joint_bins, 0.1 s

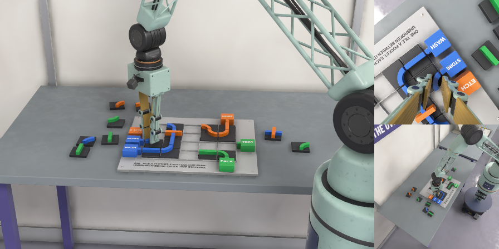R joints 40 47 107 0 27 -86, 604 -486 46, 0 0 -100, 72 -70 0, 25. Torso joints 164. Base. Camera 355 1166 926, 7 -89 -45, -100 -8 0

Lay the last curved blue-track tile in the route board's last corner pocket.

128 126 126 128 132 129 36 128 128 128 128
